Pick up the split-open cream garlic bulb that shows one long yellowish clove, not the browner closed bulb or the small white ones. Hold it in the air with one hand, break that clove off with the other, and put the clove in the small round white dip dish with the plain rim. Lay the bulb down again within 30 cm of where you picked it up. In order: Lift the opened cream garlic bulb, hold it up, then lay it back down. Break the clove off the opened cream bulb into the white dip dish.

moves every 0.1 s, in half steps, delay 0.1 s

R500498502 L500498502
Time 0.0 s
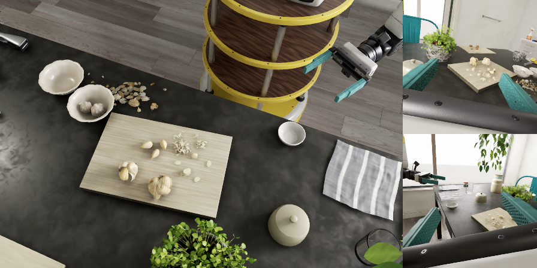C558 R460663468568507427432470433110e458590551 L582686404418507443443501582110e641593449

R500500496502502500500
R501506486504506500500
R501514466508512500500
R500520444514518497500
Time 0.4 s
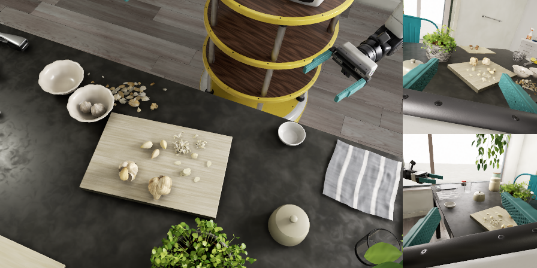C558 R460664465566509425430472435110e458590551 L582686404418507443443501582110e641593449

R499526428518522497500
R497532418520526497500
R497534414522530497500
R497534414524530497500
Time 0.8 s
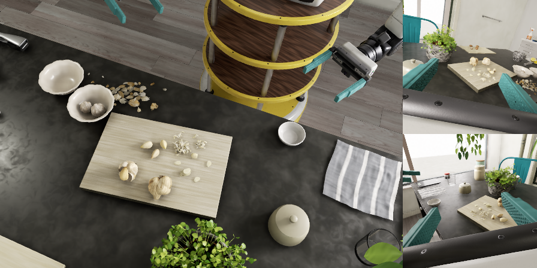C558 R460671449553518417419482445110e461589545 L582686404418507443443501582110e641593449

R497534414524530497500
R497534414522530499500
R499534414522530499500
R499534416522530497500
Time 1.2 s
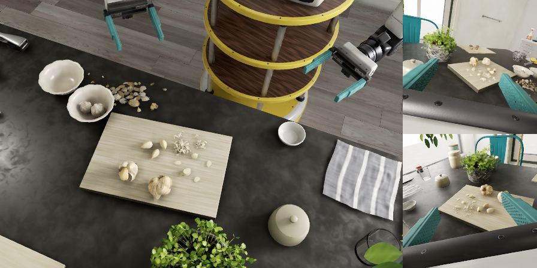C558 R459679429534532412408492462110e465587536 L582686404418507443443501582110e641593449

R497534416522530497500
R495534416524530497460
R497532416524530499460
R497532418522530499460
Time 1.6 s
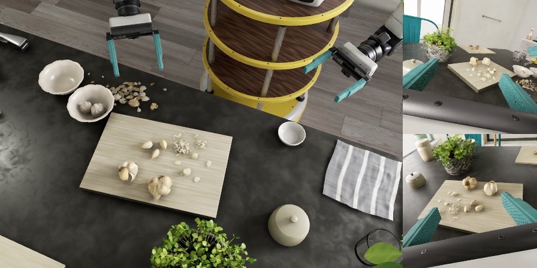C558 R458687410516547413402500482110e469588524 L582686404418507443443501582110e641593449

R497532418522530497500
R497534418522530497500
R497534418522530499471
R497532418522528499500
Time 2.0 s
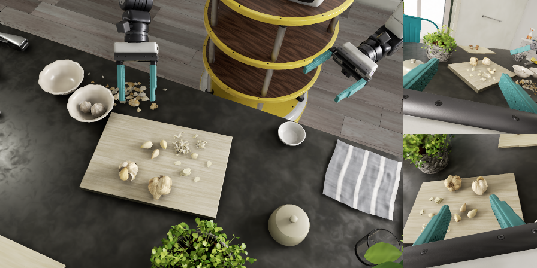C558 R458695391499561421400503504070e476593510 L582686404418507443443501582110e641593449

R495534420522530497500
R489540426522532497500
R490546434520528497500
R488550446518524499500
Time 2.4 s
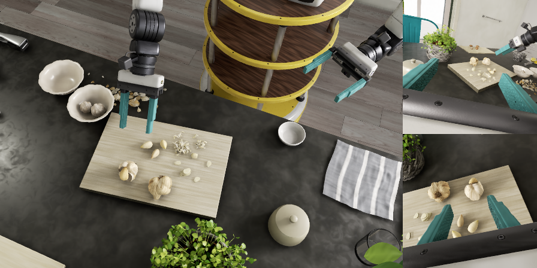C558 R457704374485574434403503526063e476608498 L582686404418507443443501582110e641593449

R489544466514520499500
R493532482508514500500
R494516494504508500500
R496504500
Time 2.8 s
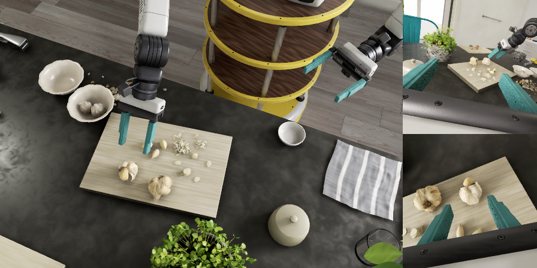C558 R455713367478580444408501538063e480623487 L582686404418507443443501582110e641593449

hold
R500498502
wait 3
R500496506
hold
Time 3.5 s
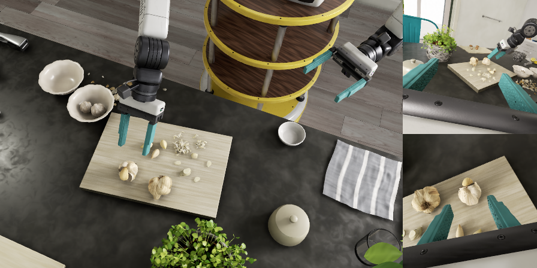C558 R455713367477580444408501539063e481624486 L582686404418507443443501582110e641593449

hold
hold
R498504498
R494512490498502500500
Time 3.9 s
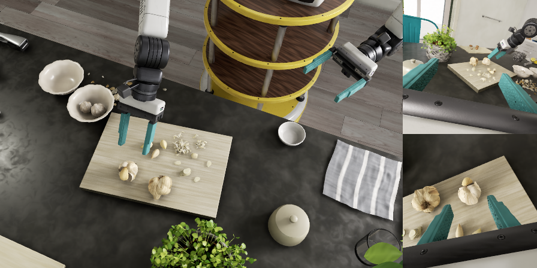C558 R455713367477580444408501539063e481624486 L582686404418507443443501582110e641593449

R489524480498504498500
R487534472498506496500
R487538472
R487538474
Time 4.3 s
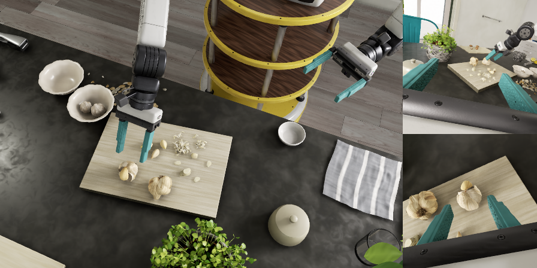C558 R452718363477580444409503541063e482633483 L582686404418507443443501582110e641593449

R489530480500502500500
R493522486
R496512492
R496510496
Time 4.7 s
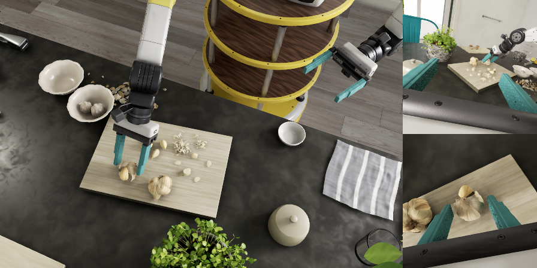C558 R450725357477580445410503542063e487648478 L582686404418507443443501582110e641593449

R498504500498500500500
hold
hold
R502496504500500500476
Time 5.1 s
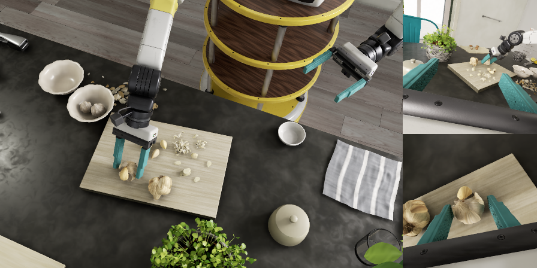C558 R449727356477580445410503542063e489652477 L582686404418507443443501582110e641593449

hold
hold
hold
hold
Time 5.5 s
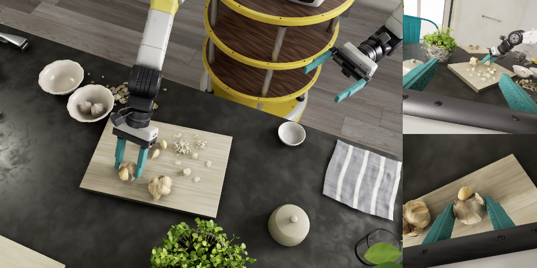C558 R450727356477580445410503542049e489652477 L582686404418507443443501582110e641593449

hold
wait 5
R502496508
hold
hold
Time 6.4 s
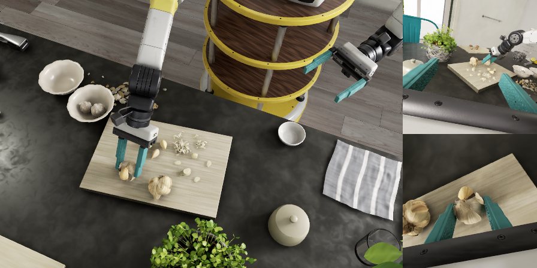C558 R450727357477580445410503543049e489652477 L582686404418507443443501582110e641593449

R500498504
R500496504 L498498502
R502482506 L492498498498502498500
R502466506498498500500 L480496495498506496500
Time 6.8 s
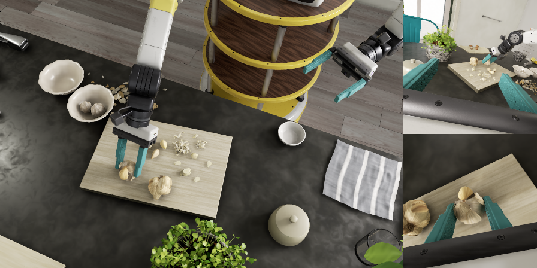C558 R450727357477580445410503542049e489651477 L582686403418507443443501582110e640593449

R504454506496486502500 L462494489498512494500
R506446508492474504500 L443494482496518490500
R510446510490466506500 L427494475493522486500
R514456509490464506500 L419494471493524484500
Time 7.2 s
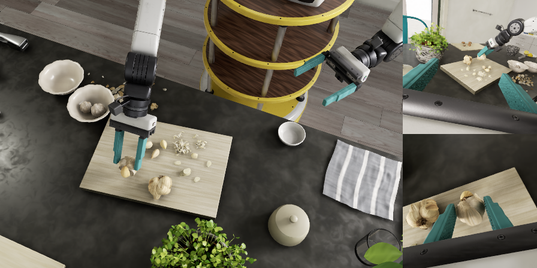C558 R451717357482577439405502530050e482642481 L572685400413511452453506588110e635591447

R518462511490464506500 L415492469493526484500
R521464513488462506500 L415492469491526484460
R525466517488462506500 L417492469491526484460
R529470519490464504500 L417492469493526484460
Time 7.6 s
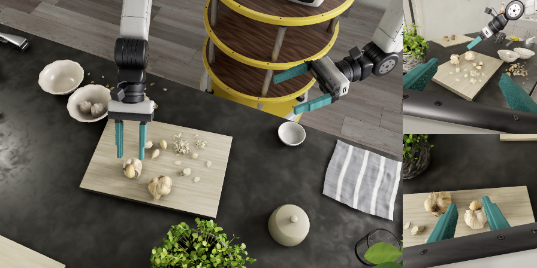C558 R455709359497572430400498502039e471637490 L553684392407519470473516595110e624589444

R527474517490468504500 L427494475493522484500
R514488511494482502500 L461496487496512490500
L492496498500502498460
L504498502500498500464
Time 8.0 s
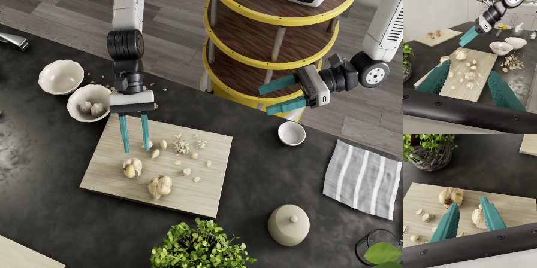C558 R459705361508568427401494484039e464638497 L541683387405527482487521597061e615588442

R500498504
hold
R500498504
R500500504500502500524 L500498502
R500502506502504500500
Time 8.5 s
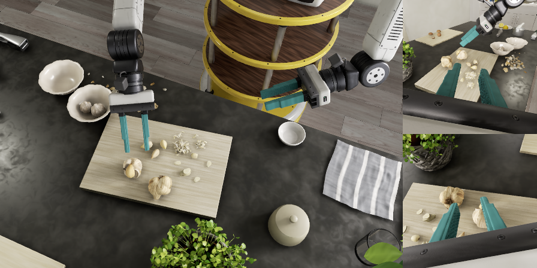C558 R459705362508568427401495484039e464638497 L541683387406527481487521597034e615588442

R498504508504506502500
R496508510506510502500
R497514514510516502500
R497520516512520502500
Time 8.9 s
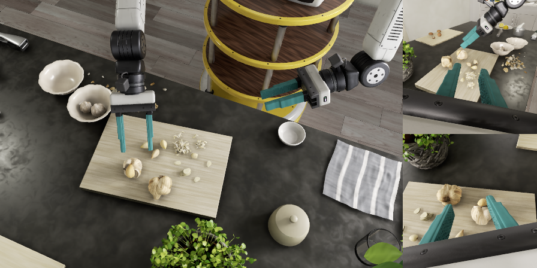C558 R458706363504570429401494489063e465635496 L541683387406527481486521597034e615588442

R493522516514522503500
R491524514514522503500
R490524510514524503500
R490524504516524503500
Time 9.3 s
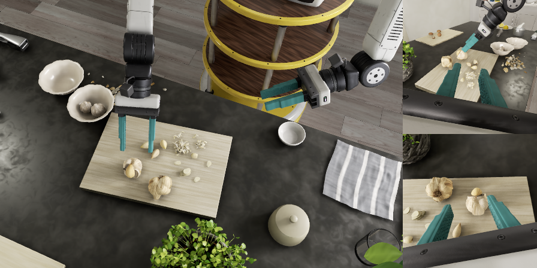C558 R457712365492577437400493504063e472629492 L541683387406527481486521597034e615588442

R492526496514520503500
R490534488510516504500
R489536484506510502500
R491532482
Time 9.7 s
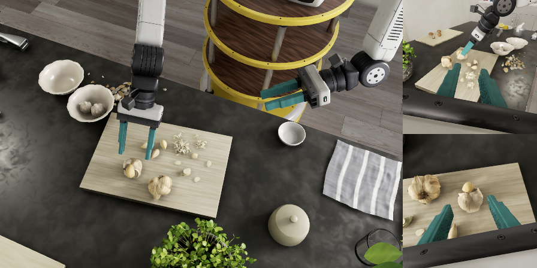C558 R455718364481583447402490519063e480634483 L541683387406527481486521597034e615588442

R493526484
R496522488
R496516494
R498510498
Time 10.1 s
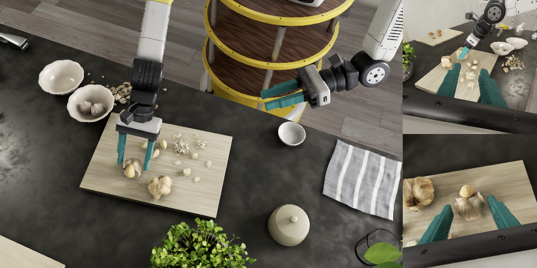C558 R453725360480583448403489520063e486646479 L541683387406527481486521597034e615588442

R498506500
hold
hold
R500496504500502500476
